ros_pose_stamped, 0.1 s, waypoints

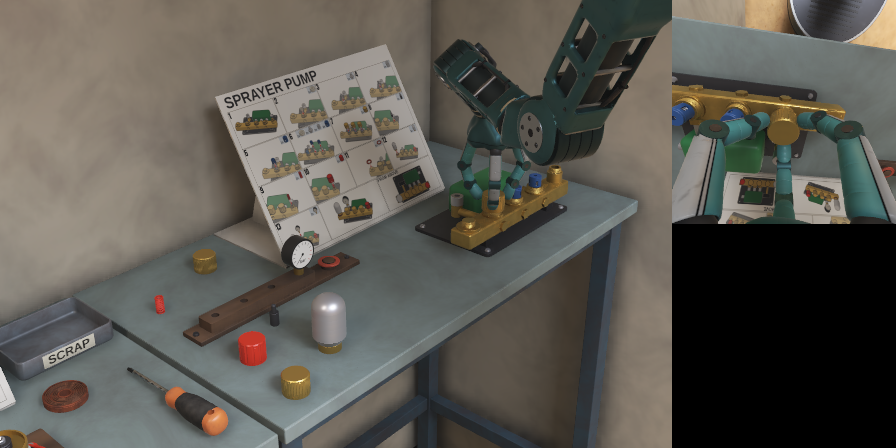R 457 -209 87, 0 0 -100, 33 94 0, 37, tips 0 -28 152, 23 13 152, -22 13 152. Base. Camera -405 896 707, 68 -59 -44, -67 -74 -3
pose: {position: {x: 0.4566, y: -0.2086, z: 0.0866}, orientation: {x: -0.167, y: -0.986, z: -0.001, w: 0.000}}
gripper: {position: 0.0372}
thumb: {thumb_x: 0.0000, thumb_y: -0.0282, thumb_z: 0.1521}
index: {index_x: 0.0230, index_y: 0.0133, index_z: 0.1523}
middle: {middle_x: -0.0225, middle_y: 0.0130, middle_z: 0.1523}
base: {forward: 0.0000, left: 0.0000, turn_left: 0.000}

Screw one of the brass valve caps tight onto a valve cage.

pose: {position: {x: 0.4544, y: -0.2090, z: 0.0901}, orientation: {x: 0.176, y: -0.984, z: -0.002, w: 0.000}}
gripper: {position: 0.0390}
thumb: {thumb_x: 0.0000, thumb_y: -0.0287, thumb_z: 0.1520}
index: {index_x: 0.0228, index_y: 0.0136, index_z: 0.1522}
middle: {middle_x: -0.0227, middle_y: 0.0131, middle_z: 0.1523}
base: {forward: -0.0008, left: 0.0000, turn_left: 0.000}
